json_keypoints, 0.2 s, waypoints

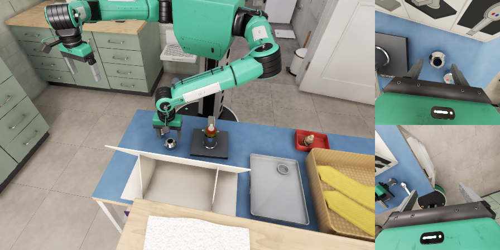R 699 -241 301, 0 0 -100, 0 -100 0, 110. L 667 94 59, 0 1 -100, 32 -95 -1, 73. Camera 1162 432 759, -61 -31 -72, -44 90 -1
{"right": {"points": [699.5, -240.4, 421.1, 699.3, -175.6, 301.1, 699.2, -305.6, 301.2]}, "left": {"points": [666.2, 91.8, 179.3, 681.7, 49.6, 58.7, 652.0, 137.6, 59.9]}}

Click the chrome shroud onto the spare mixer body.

{"right": {"points": [699.3, -240.3, 421.2, 699.2, -175.5, 301.1, 699.1, -305.5, 301.3]}, "left": {"points": [665.8, 93.1, 162.4, 681.2, 50.8, 41.8, 651.4, 138.8, 42.9]}}
